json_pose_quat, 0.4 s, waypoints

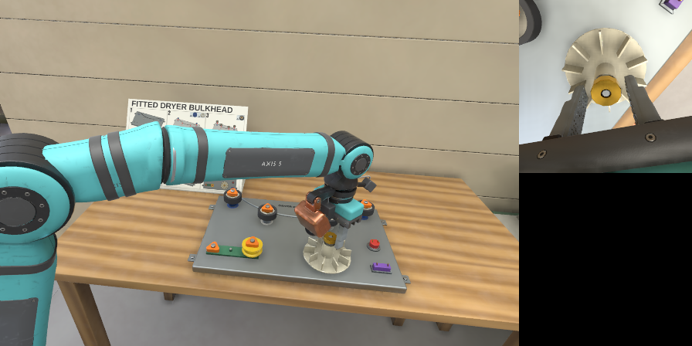R 625 -468 89, 0 0 -100, -45 -89 0, 46. Camera 29 -547 595, 78 36 -50, 44 -90 4
{"arm": {"position": [0.625, -0.468, 0.089], "rotation": [0.001, 0.973, -0.232, 0.000], "gripper": 0.046}}

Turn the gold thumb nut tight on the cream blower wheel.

{"arm": {"position": [0.626, -0.469, 0.090], "rotation": [0.000, 0.991, -0.134, -0.001]}}
